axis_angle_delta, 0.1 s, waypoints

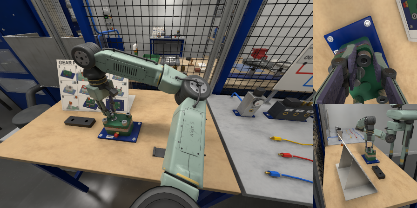R 555 299 960, 0 0 -100, 94 -33 0, 25. Base. Camera 240 16 1296, 76 14 -63, 18 -98 0

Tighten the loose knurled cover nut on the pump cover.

rotation: 0.00 0.00 1.00 6.5; gripper: 1.7
base: 0.0 0.0 0.0
